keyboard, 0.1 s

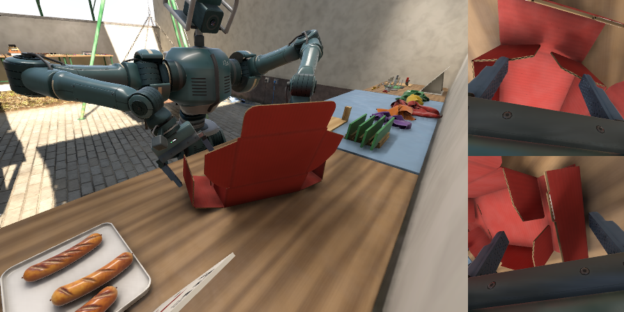R -90 306 498, 51 86 2, -81 49 -31, 110. L 196 305 613, 1 100 -2, 36 -2 -93, 97. Base. Camera 398, 2 46 89, 100 -3 0

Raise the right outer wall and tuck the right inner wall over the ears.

-
